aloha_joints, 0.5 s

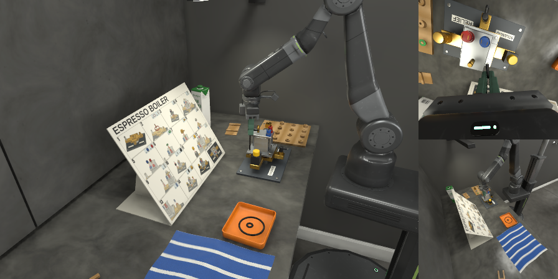R joints -13 30 97 1 53 164, 490 35 155, 0 1 -100, -49 87 1, 4. Torso joints 480. Base. Camera 83 992 664, 47 -75 -46, -86 -51 -4
[-0.230, 0.515, 1.700, 0.009, 0.927, 2.858, 0.04, 0.480, 0.000, 0.000, 0.000]

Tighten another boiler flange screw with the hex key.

[-0.228, 0.508, 1.686, 0.011, 0.956, 2.322, 0.00, 0.480, 0.000, 0.000, 0.000]
